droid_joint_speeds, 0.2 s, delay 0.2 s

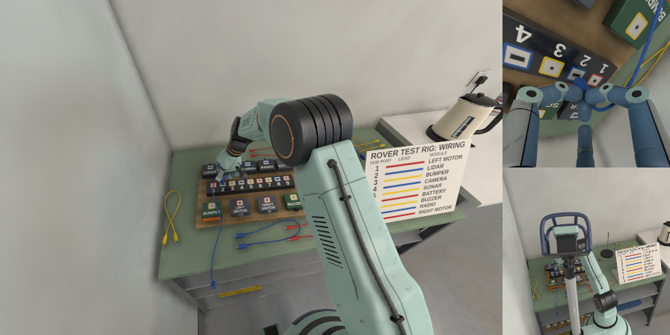R joints -12 43 81 29 47 -95, 578 223 945, 4 39 -92, 4 92 39, 5, tips 0 -14 136, 8 3 133, -9 3 133. Torso joints 302. Base. Camera 49 196 1554, 67 -12 -73, -18 -98 0

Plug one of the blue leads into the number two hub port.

[0.00, -0.01, 0.03, 0.01, -0.04, -0.02, 1.00, 0.000, 0.000, 0.000, 0.000, 0.000, 0.000, 0.000, 0.000, 0.000, 0.000, 0.000, 0.000, 0.00]
